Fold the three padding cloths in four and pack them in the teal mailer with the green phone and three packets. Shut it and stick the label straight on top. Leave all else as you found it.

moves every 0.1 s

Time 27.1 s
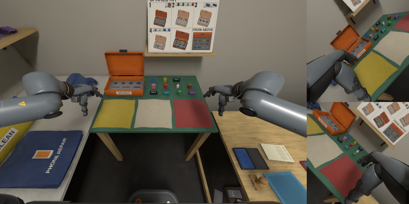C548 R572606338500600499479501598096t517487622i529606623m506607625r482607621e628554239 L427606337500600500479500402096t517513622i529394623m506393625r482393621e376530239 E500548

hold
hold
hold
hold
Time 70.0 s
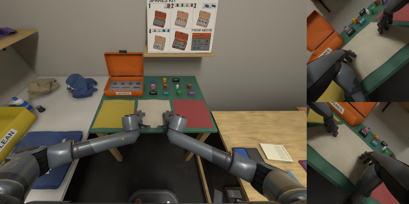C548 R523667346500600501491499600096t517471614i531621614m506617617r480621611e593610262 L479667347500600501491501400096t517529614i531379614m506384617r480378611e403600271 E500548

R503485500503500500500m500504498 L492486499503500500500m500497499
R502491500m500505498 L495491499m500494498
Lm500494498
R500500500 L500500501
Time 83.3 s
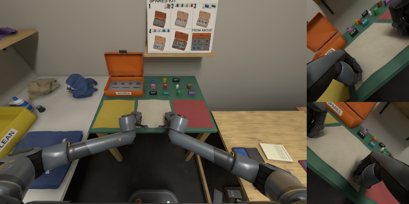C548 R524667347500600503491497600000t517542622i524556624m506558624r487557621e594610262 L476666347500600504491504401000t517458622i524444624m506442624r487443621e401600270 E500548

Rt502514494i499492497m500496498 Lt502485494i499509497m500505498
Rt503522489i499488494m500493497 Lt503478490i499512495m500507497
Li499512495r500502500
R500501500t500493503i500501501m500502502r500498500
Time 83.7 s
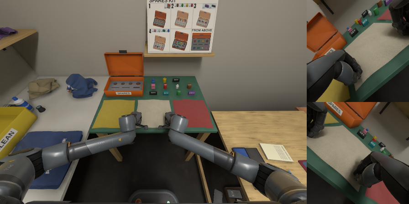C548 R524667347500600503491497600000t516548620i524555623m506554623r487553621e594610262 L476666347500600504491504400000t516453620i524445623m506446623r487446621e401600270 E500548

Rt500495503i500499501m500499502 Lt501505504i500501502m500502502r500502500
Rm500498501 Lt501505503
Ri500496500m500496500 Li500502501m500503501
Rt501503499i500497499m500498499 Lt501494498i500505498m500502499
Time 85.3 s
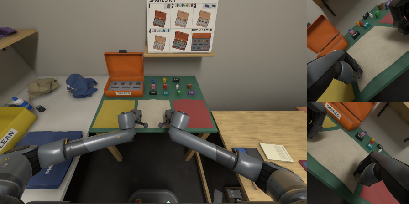C548 R524660347500600503491497600000t516546622i524554625m506553624r487552621e595608263 L476660347500600503491503400000t516454622i524446625m506447624r487448621e399598271 E500548

R500498500t501497500i500499500m500501500 Lt501502500i500501500m500499501
Rt500498500i500499500 Lt500501500i500501500
Li500501500
R500500499t500499500i500500499 Lt500500499i500501500
R500501497t500486503i501512503m500511503r499513503 L500500497500499500500t499514503i501488503m500489503r499487503
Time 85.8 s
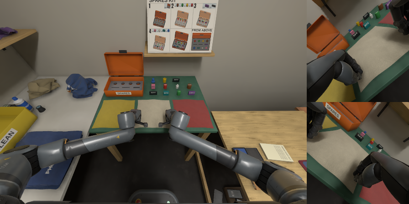C548 R524660347500600503491497600000t516543622i524554625m506554624r487552621e595608263 L476660347500600503491503400000t516456622i524446625m506446625r487448621e399597271 E500548

R500501495500501500500t498463503i503533503m500532504r497532505 L499501494t498538503i503465503m500468504r497468505
R501501493t500450500i504542500m500545502r496544502 L499501493t501551500i504457500m500450500r496456501
R501501493t501459497i503533497m500541497r496541497 L499501493500499500500t502541497i504461495r496459497
R501501494500501500500t502475496i502523495r498526495 L499501493t502526496m500478496r498474495
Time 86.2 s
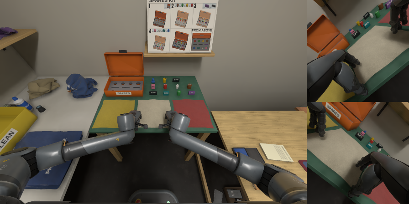C548 R524660345500600503492497600082t516497624i528595626m506597628r483595625e596609261 L476660345500600504492504400084t516503624i528403626m506401628r483405624e398598269 E500548

R501501494 L499501494m500492497
R501501494 L498501494t500504499
R501501494501501500500 L499501493501499500500
R501502493 L499501493
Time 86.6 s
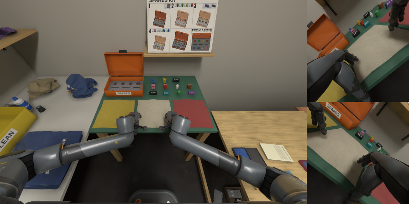C548 R525661342500600504493496600096t517487622i529606623m506607624r482607621e597609259 L475661342500600504493504400096t516513622i529393623m506393625r482393621e397598267 E500548

R501502493500501500500 L499501493500499500500
R501501494 L499501494
R501501494e503498498 L499501494
R501501494500501500500e504498497 L499501493500499500500
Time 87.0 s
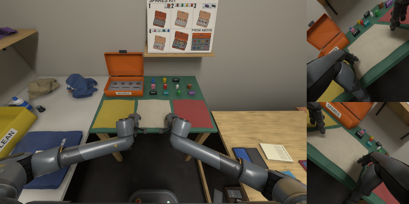C548 R525661339500600504494496600096t517487622i529606623m506607624r482607621e598609257 L474661339500600504494504400096t516513622i529393623m506393625r482393621e397599265 E500548

R501501494 L499501493
R501501493500501500500 L499501494
R500501493 L499501494500499500500
R500501494 L498502493
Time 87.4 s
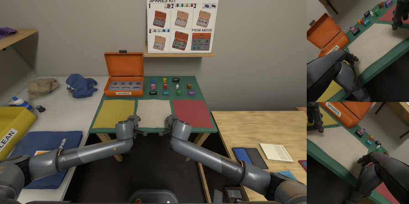C548 R525662336500600504496496600096t517487622i529606623m506607624r482607621e598610255 L474662336500600504496504400096t516513622i529393623m506393625r482393621e396599263 E500548

R501501494500501500500 L498502493
R501501494 L499501494500499500500
R501501494 L499500494
R501501494500501500500 L499501493
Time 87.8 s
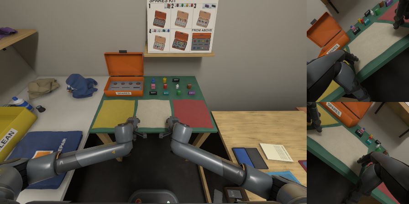C548 R526662334500600504497496600096t517487622i529606623m506607624r482607621e599610253 L474662334500600504497504400096t516513622i529393623m506393625r482393621e395600261 E500548

R501500494 L499501493500499500500e497498498
R501500493501501500500 L499501493
R501501493 L499501494
R501502494 L499501493i500501500
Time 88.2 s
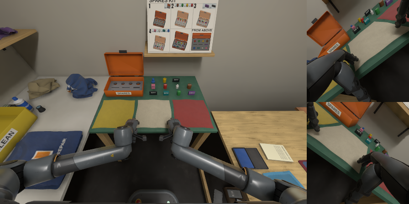C548 R526663331500600505498495600096t517487622i529606623m506607624r482607621e599610250 L473663331500600504498504400096t516513622i529393623m506393625r482393621e394599260 E500548

R501501494500501500500 L499500494501499500500
R501501494 L499501494
R501501494 L499501494500499500500i500499500
R501501494500501500500 L498501494
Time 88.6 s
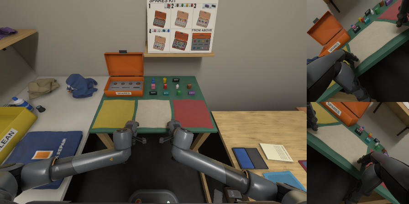C548 R527663328500600505499495600096t517487622i529606623m506607624r482607621e600610248 L473663328500600505499505400096t516513622i529394623m506393625r482393621e394600258 E500548

R501501494 L499501494
R500501496
L500500498
hold
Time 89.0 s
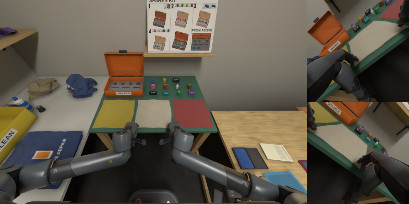C548 R527663327500600505500495600096t517487622i529606623m506607624r482607621e600610247 L472663326500600505499505400096t516513622i529394623m506393625r482393621e393600257 E500548

hold
R500503500 L500503500
R500506500 L500506500
R500507500 L500507500
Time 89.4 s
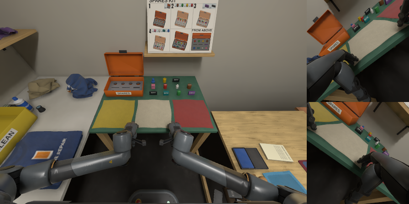C548 R527665327500600505500495600096t517487622i529606623m506607624r482607621e600611247 L472665326500600505499505400096t516513622i529394623m506393625r482393621e393600257 E500548

R500507500 L500507500
R500507500 L500507500
R500507500 L500506500
R500504500
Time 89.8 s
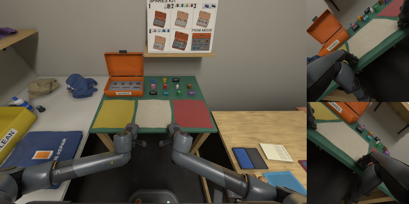C548 R527668327500600506500494600096t517487622i529606623m506607624r482607621e599611247 L472667327500600506499506400096t516513622i529394623m506393624r482393621e394601257 E500548

L500503500
hold
hold
R500502499 L500503499
R500502498m500499501 L500503497
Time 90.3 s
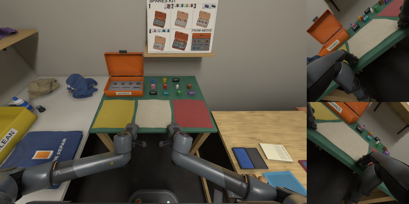C548 R527668327500600506500494600096t517487622i529606623m506608624r482607621e599611246 L472667326500600506499506400096t516513622i529394623m506392624r482393621e394601256 E500548

R500502497 L500502497
R500501497 L500502497
R500501496 L500502496m500503501
R500502496m500496501e503498501 L500502496
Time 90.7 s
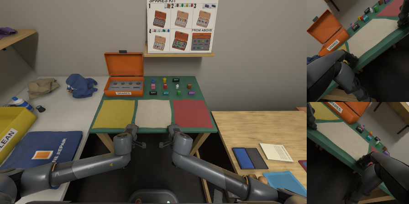C548 R527668325500600506500494600096t517487622i529606623m506610624r482607621e599611245 L472667325500600506499506400096t516513622i529394623m506389624r482393621e394601255 E500548

R500502496m500495501 L500502495m500505502
R501501496m500494501 L500502495m500506502
R501501496m500493501 L499502495m500508502
R500502496 L499502495m500509502
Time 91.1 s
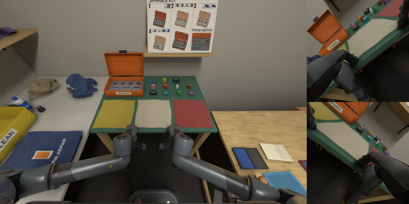C548 R527668324500600506500494600096t517487622i529606623m506608624r482607621e600611245 L472667324500600506499506400096t516513622i529394623m506389624r482393621e393601254 E500548

R500502496m500494501 L500502496m500509501
R500502495 L500502496m500509501
R500502495 L500502495m500509501
R500502496 L499503495
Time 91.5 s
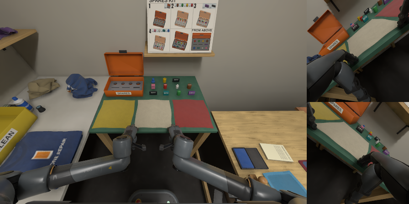C548 R527668323500600506500494600096t517487622i529606623m506608624r482607621e601611244 L472667322500600506499506400096t516513622i529394623m506392624r482393621e393601254 E500548

R500502496m500493502 L499503495m500508502
R500502496 Le499498501
L500503497
R500502498
Rm500493501 Lm500509501
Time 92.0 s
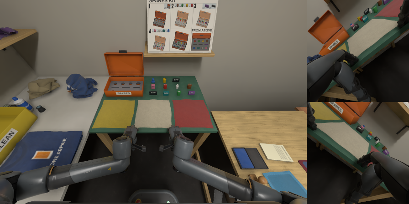C548 R527668322500600506500494600096t517487622i529606623m506608625r482607621e601611243 L472667322500600507499507400096t516513622i529394623m506392624r482393621e393601254 E500548

hold
R501501499 L499501498
R505491500 L495492500m500509502
R510480501 L490481503
R513473503m500502500 L489474505m500498500
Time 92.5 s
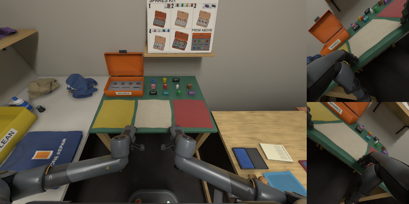C548 R529663322500600505500495600096t517487622i529606623m506601626r482607621e603609243 L470663322500600506499506400096t516513622i529394623m506401626r482393621e391599253 E500548

R515472504m500505499 L488474505m500493499e487482503
R521473507499498500500m500505499 L481473508499502500500e482474502
R528473510499495500500 L474473511499504500500m500496499e478466499
R531472511499494500500 L470472513499505500500
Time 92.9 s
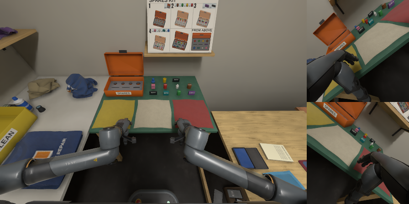C548 R538651325499600504496495600096t517487622i529606623m506606625r482607621e611600243 L462651325500600505496505400096t516513622i529394623m506394625r482393621e383587253 E500548

R532473511499495499500e526462502 L470472512499505500500
R532473511498495499500e526459501 L471472511499506500500
R532472511498494500500 L471472512498506501500
R532472511499494500500 L470472513498505501500
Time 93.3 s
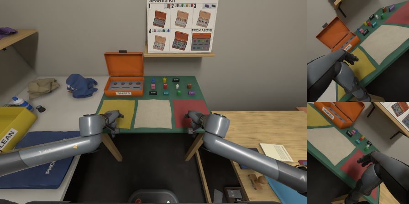C548 R552639330500600502488498599096t517487622i529606623m506607625r482607621e622583243 L449640330500600502488502401096t516513622i529394623m506393625r482393621e376569251 E500548

R532473512499495500500 L470472512499505500500
R532473511499495500500 L470472511499505500500
R530474510499495499500 L473474511499505500500
R518484507 L483484507
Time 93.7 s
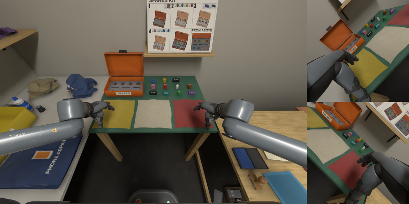C548 R566628335500600501480499598096t517487622i529606623m506607625r482607621e628563242 L436628335500600500480500402096t516513622i529394623m506393625r482393621e373550247 E500548

R506495503
hold
hold
hold
